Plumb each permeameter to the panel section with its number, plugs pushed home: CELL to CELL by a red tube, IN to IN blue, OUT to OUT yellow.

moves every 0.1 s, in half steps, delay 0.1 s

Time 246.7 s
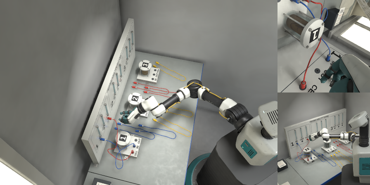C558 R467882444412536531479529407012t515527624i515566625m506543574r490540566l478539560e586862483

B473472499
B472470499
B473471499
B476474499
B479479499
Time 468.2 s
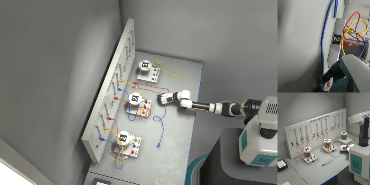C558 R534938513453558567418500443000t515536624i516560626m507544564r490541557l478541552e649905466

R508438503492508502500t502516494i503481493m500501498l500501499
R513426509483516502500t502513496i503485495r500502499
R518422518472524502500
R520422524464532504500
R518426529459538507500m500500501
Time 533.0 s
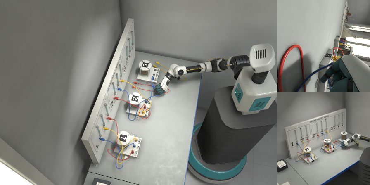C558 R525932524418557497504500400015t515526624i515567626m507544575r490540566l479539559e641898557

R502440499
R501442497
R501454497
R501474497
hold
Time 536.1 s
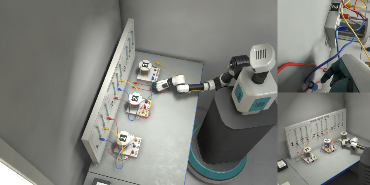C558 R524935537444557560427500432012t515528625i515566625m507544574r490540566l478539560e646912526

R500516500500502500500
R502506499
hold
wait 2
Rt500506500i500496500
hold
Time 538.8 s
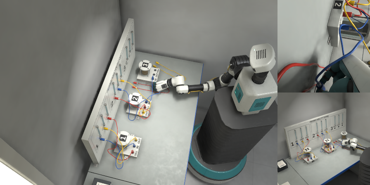C558 R524935538445557561426500433001t515537624i516560625m507545563r490541557l478541552e645912525

R502486499
hold
hold
hold
R511492495
R522488491
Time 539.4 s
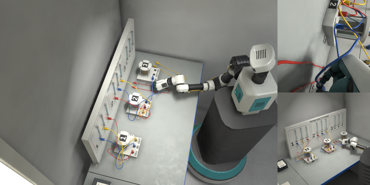C558 R524932538445557561426500433001t515537624i516560625m507545563r490542556l478542551e645912525

R541480485
R553474481502498499500
R552464479502492495500
R543458484502484486500
R529454486502472477500
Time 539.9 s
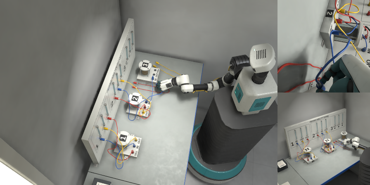C558 R533928535445558560427501432001t516537624i516561625m507545563r490542556l478542551e653913525

R520458486504460471500
R518466482505450469500
R520474477505446469500
R525482473502442472500
R526488467499440476500
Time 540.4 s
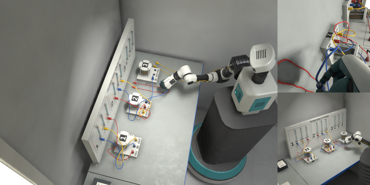C558 R538920530441568544455517413001t516537624i516561625m507545563r490542556l478542551e649907542

R534496464499438479500
R537502462496436482500
R544508461493436486500
R545512460491436486500
R550516461489436490500
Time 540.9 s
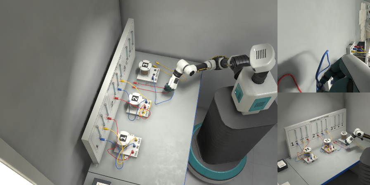C558 R546920521439578512506520402001t514537624i517560625m507545563r490542556l478542551e645894562

R552520461486436494500
R556524464483436497500
R556526464479438499500
R552530461478442500500t506526488r500501500
R543532460479450499500
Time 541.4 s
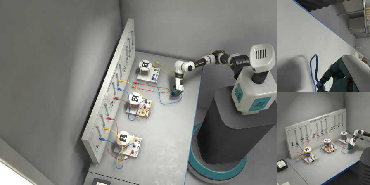C558 R559925511446580473555509417000t514537624i517560625m507545563r490542556l478542551e644888568

R516530450485464501500
R489524441491478500500
R467518432496490500500
R456512428
R454510427
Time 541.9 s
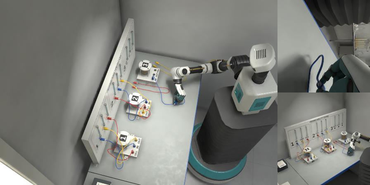C558 R562932498457575450576500435000t515537624i517560625m507545563r490543556l478542551e639901551

R455510430
R462512439
R470512452
R479512466
R486512476
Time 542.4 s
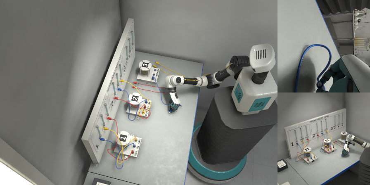C558 R552936482457575450576500435000t515537624i517560625m507545563r490543556l478542551e630909527

R490510483
R495506489
R499502494
hold
hold
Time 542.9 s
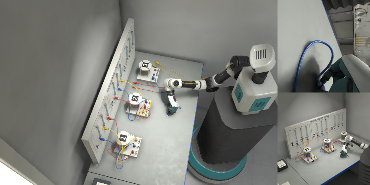C558 R550938479457575450576500435000t515537624i517560625m507545563r490543556l478542551e627909522

hold
R502496499
hold
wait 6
Rt505525489i504474488
Rt502512496i501487496
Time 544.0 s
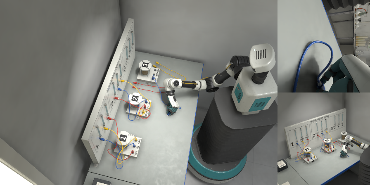C558 R550938479457575450576500435000t515537624i517560625m507545563r490543556l478542551e628909522

Rt500499500i501500500
Rt499498500i500502500
Rt499496500i500504500
Rt500491500i500508500m500499503r500499502l500499502
Rt500491500i499508500m500499507r501497504
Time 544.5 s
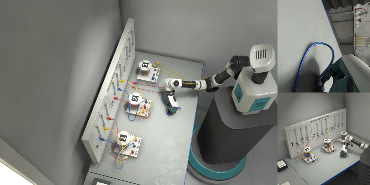C558 R550938479457575450576500435005t515534624i516563625m507545563r490543556l478542551e628909522

Rt500494500i499503500m500498507r500498506l501498506
Rm499500506r500499504l501499503
R502490499m499500505l501498504
R503480501m500500502r500500502l501499503
R506460504i500499500m500500502r500500502
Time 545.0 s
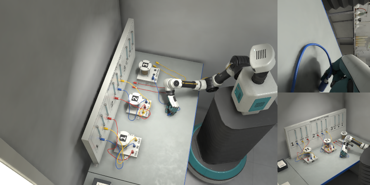C558 R550938479457575450576500435015t515526624i515569626m506543572r490540562l478540556e628909522

R510440506r500500502
R510434506r500500502l500500502
R507444505r500500502l500500501
R505466502m500500501
R503482501
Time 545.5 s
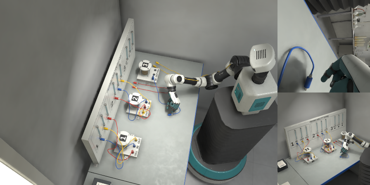C558 R551926480457575450576500435015t515526624i515568626m506543573r490540565l479539559e627908526

hold
hold
hold
R506498495497508504500i500498499
R513500494495520509500t501507499i501491498m500501499r500500499l500500499
R522502491491536513500t501500500i500499500m500501500r500500501l500501500
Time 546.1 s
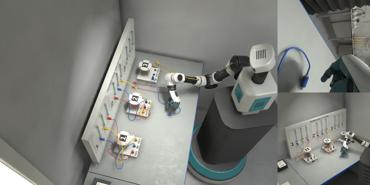C558 R551924480456574450575500434015t515526624i515568625m506543574r490540566l479539559e627908528

R530502488489548519500t501510498i501491498m500500499r500500499l500500499
R532502484485554520500t500499501i500502501m500500501r500500501l500500501
R532500483486554522500t499498501i499503501
R525498488488546517500t499495501
R518498491493534512500
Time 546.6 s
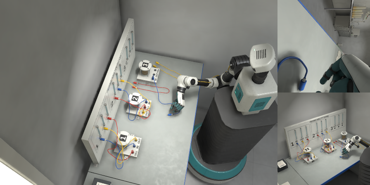C558 R556925478430563465546501411009t515530624i516564625m506543574r490540566l478539560e651912527

R509498496496518506500
hold
R499500498
hold
hold
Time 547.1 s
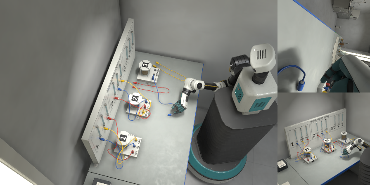C558 R558925478422557475531500405013t515527624i515566626m506544574r490540566l478539560e662913520

hold
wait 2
R499500498
hold
hold
R501496497
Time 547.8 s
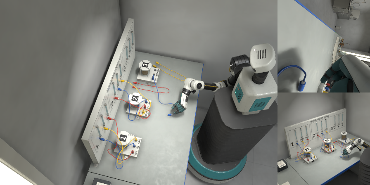C558 R558925478422558474531500405013t515527624i515566626m506544574r490540566l478539560e662913519

hold
R498502496
R494510496500498500500
R486522494500494500500
R479532493501492502500
R477540493501492502500
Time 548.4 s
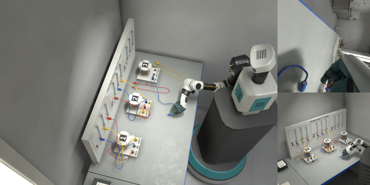C558 R557927477423557473533500405013t515527624i515566626m506544574r490540566l478539560e661913519

R481542493500492500500
R488536494
R496530495
R501522497
R502516499
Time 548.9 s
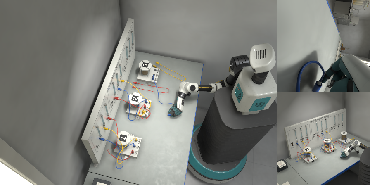C558 R553936476424557469537500407013t515527624i515566626m506544574r490540566l478539560e657914519

R502508499
hold
hold
Rt501505500i501494500
hold
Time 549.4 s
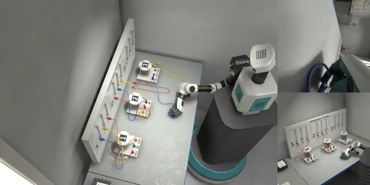C558 R553939476424557469537500407012t514527624i515566626m506544574r490540566l478539560e657914519

Ri501493500
Rt500504500i501493499
Rt500504500i501493499
Rt500504500i501493499
Rt500505499i501493498l501500499
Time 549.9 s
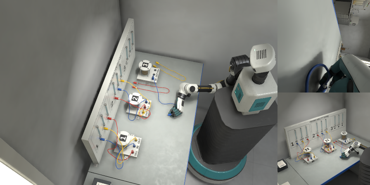C558 R553939476424557469537500407004t515533625i516559626m506544574r490540566l478539560e657914519

Rt502515494i503483493m500500497r500500497l501500498
Rt503525490i505474488l501500497
Rt503526488i505474487m500500497r500500497
Rt502520491m500500497r500500497l501500497
Rm500500497r500500497
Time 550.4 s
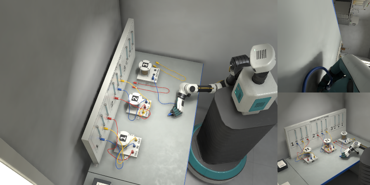C558 R553939476424557469537500407000t515541622i517550623m506544571r490540563l479539557e657914519

Rt500497503i499503503m500500504r500500503l500500503
Rt500499503
Rt500500502i499502502
Rt500505501i500497500
Rt501507500
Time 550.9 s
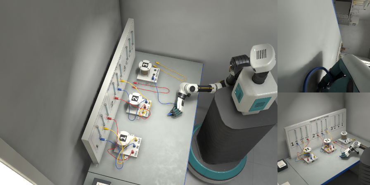C558 R553939476424557469537500407000t514539625i517552625m506544574r490540566l479539559e657914519

Rt501507499i501496499
Rt501508498
Rt502518494i502487495m500500498r500500499l500500499
Rt503528489i504477489m500500497r500500497l500500497
Rt505533485i506471484m500500497
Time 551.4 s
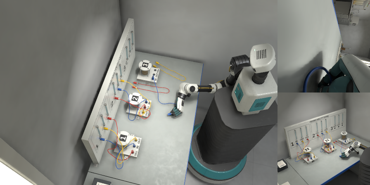C558 R553939476424557469537500407000t513542625i517551625m506544574r490540565l479539559e657914519

Rm500500497r500500497
Rm500500497r500500497l501501498
Rm500500497l501501498
Rm500500497r500500497l501501498
Rm500500497r500500497l500500498
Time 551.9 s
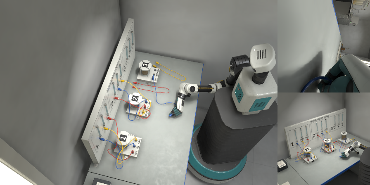C558 R553939476424557469537500407000t509545624i517550625m506544569r490540561l479540555e657914519

R499498498500500500500m500500497l500500498
Rm500500497r500501498l500500498
Rm500500497r500501498l500501498
Rm500500497
Ri505473485
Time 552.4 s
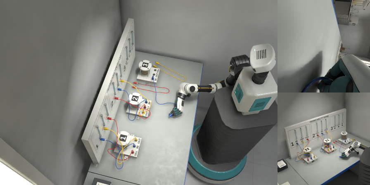C558 R553939476424557469537500407000t509545624i517549625m506545566r490541557l479541552e657914519

Rt508522491i504480490m500499500r499500501l500500501
Rt506502498i500499498m500500502r500500504
Rt506484500i498515500m500499504r500499507l500499504
Rt505482500i498518500m500499508l501498507
Rm500498505r500500504
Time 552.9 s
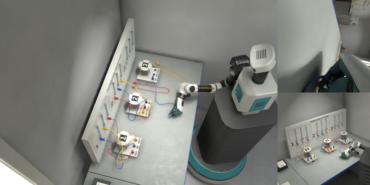C558 R553939476424557469537500407000t513538624i516556624m506544568r490540562l478540554e657914519

Rm500499504r500500502
Rm500500502r500500502
R502496499
R502490499
R502480499
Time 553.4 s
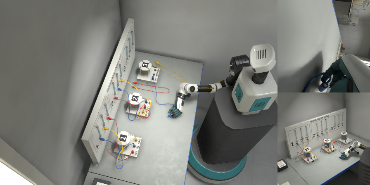C558 R553938476424557469537500407015t515526624i515568625m507543574r490540566l479539559e657914519

R500460500
R500444500
R501442497
R501454497
R501474497
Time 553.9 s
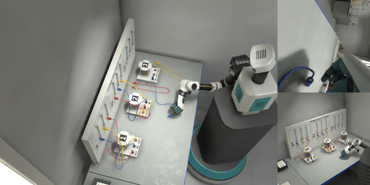C558 R553929476424557469537500407015t515526624i515568625m507543574r490540566l479539559e656913520

hold
R499496498
hold
hold
R501500497504500494500t500504500i500499500
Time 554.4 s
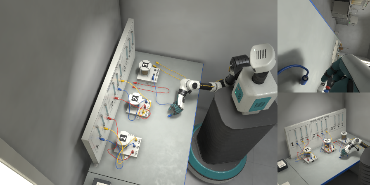C558 R553926476424557469537500407015t515526624i515568625m507543574r490540566l479539559e655914520

R499504494507500483500t501512497i501490498m500500499r500500499l500500499
R497510488512502470500t501506499i501496500m500501500r499500500l500501500
R496514487517504461500t500497500i500500501l500500501
R496520487517504461500m500500501r500500501l500500501
R497522488513502467500
